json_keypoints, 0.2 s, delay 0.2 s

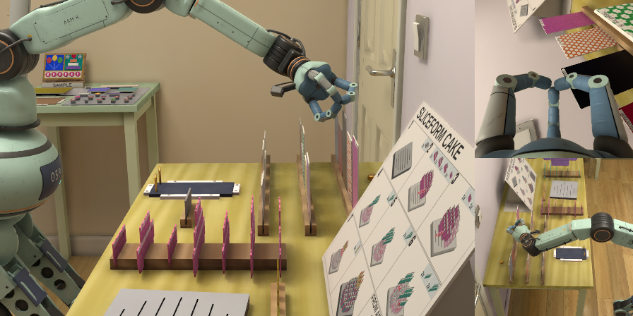R 745 -240 197, 46 -84 -29, 47 51 -72, 5, tips 0 -13 130, 8 5 129, -8 5 129. Base. Camera 602 -1570 463, -5 96 -27, 100 5 -2
{"arm": {"points": [689.8, -139.0, 231.6, 739.2, -246.0, 205.8, 751.1, -233.2, 187.5], "thumb": [0.0, -12.9, 130.5], "index": [8.3, 4.7, 129.2], "middle": [-8.4, 4.5, 129.2]}, "base": [0.0, 0.0, 0.000]}

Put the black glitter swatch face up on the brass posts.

{"arm": {"points": [690.0, -139.0, 231.4, 740.4, -245.0, 204.2, 750.5, -234.0, 188.7], "thumb": [0.0, -9.0, 132.0], "index": [8.3, 4.7, 132.2], "middle": [-8.4, 4.6, 132.2]}, "base": [0.1, -0.1, 0.000]}
